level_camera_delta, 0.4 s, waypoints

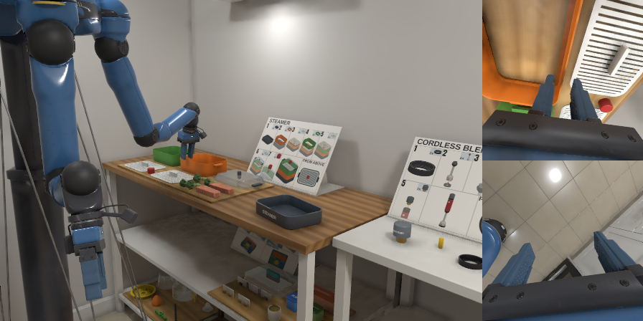R -290 446 794, 17 94 -30, 21 -33 -92, 94. L -255 440 2002, -13 98 16, -75 0 -66, 28. Base. Camera 530, 0 22 97, 100 0 0

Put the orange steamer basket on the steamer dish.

R500500500500500500500 L501545500500500500500 B500500499
